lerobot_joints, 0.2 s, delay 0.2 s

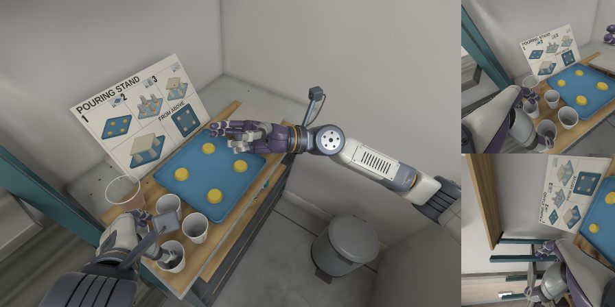R joints 29 50 -26 111 113 -23 76, 571 -139 1206, 7 91 41, 91 11 -39, 66, tips 15 6 125, 24 87 126, 6 88 125, -10 40 66, -21 39 60. L joints 46 23 -32 122 34 -104 65, 527 72 1090, 4 -37 -93, -99 -11 0, 79, tips 15 0 124, 24 -94 125, 6 -94 125, -10 -40 67, -21 -39 60. Torso joints 742. Base. Camera 320 50 1515, 51 -40 -77, -63 -78 -1
{"right_j1.pos": 29.4, "right_j2.pos": 50.0, "right_j3.pos": -25.7, "right_j4.pos": 110.9, "right_j5.pos": 112.5, "right_j6.pos": -22.9, "right_j7.pos": 75.9, "right_grip.pos": 69, "right_thumb_x.pos": 15.0, "right_thumb_y.pos": 6.4, "right_thumb_z.pos": 124.6, "right_index_x.pos": 23.6, "right_index_y.pos": 87.2, "right_index_z.pos": 125.5, "right_middle_x.pos": 6.0, "right_middle_y.pos": 87.7, "right_middle_z.pos": 125.4, "right_ring_x.pos": -10.0, "right_ring_y.pos": 40.4, "right_ring_z.pos": 66.0, "right_little_x.pos": -21.5, "right_little_y.pos": 39.3, "right_little_z.pos": 59.5, "left_j1.pos": 46.3, "left_j2.pos": 22.6, "left_j3.pos": -32.3, "left_j4.pos": 122.5, "left_j5.pos": 34.4, "left_j6.pos": -103.8, "left_j7.pos": 64.6, "left_grip.pos": 83, "left_thumb_x.pos": 15.1, "left_thumb_y.pos": 0.4, "left_thumb_z.pos": 124.1, "left_index_x.pos": 23.8, "left_index_y.pos": -94.0, "left_index_z.pos": 125.5, "left_middle_x.pos": 6.2, "left_middle_y.pos": -94.1, "left_middle_z.pos": 125.4, "left_ring_x.pos": -10.0, "left_ring_y.pos": -40.0, "left_ring_z.pos": 66.5, "left_little_x.pos": -21.0, "left_little_y.pos": -39.1, "left_little_z.pos": 59.5, "t1.pos": 741.7, "forward.pos": 0.0, "left.pos": 0.0, "turn_left.pos": 0.0}

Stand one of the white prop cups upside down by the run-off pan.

{"right_j1.pos": 28.9, "right_j2.pos": 49.7, "right_j3.pos": -25.3, "right_j4.pos": 110.8, "right_j5.pos": 112.7, "right_j6.pos": -23.2, "right_j7.pos": 75.4, "right_grip.pos": 69, "right_thumb_x.pos": 15.1, "right_thumb_y.pos": 6.1, "right_thumb_z.pos": 124.6, "right_index_x.pos": 23.5, "right_index_y.pos": 87.4, "right_index_z.pos": 125.5, "right_middle_x.pos": 6.0, "right_middle_y.pos": 87.2, "right_middle_z.pos": 125.9, "right_ring_x.pos": -10.1, "right_ring_y.pos": 40.2, "right_ring_z.pos": 65.4, "right_little_x.pos": -21.2, "right_little_y.pos": 39.3, "right_little_z.pos": 59.6, "left_j1.pos": 46.3, "left_j2.pos": 23.0, "left_j3.pos": -32.7, "left_j4.pos": 122.6, "left_j5.pos": 34.6, "left_j6.pos": -103.3, "left_j7.pos": 65.0, "left_grip.pos": 83, "left_thumb_x.pos": 15.2, "left_thumb_y.pos": 1.2, "left_thumb_z.pos": 124.9, "left_index_x.pos": 23.9, "left_index_y.pos": -94.4, "left_index_z.pos": 125.5, "left_middle_x.pos": 6.2, "left_middle_y.pos": -94.5, "left_middle_z.pos": 125.4, "left_ring_x.pos": -10.2, "left_ring_y.pos": -39.9, "left_ring_z.pos": 66.0, "left_little_x.pos": -21.4, "left_little_y.pos": -39.2, "left_little_z.pos": 59.5, "t1.pos": 707.3, "forward.pos": -0.1, "left.pos": 0.0, "turn_left.pos": 0.0}
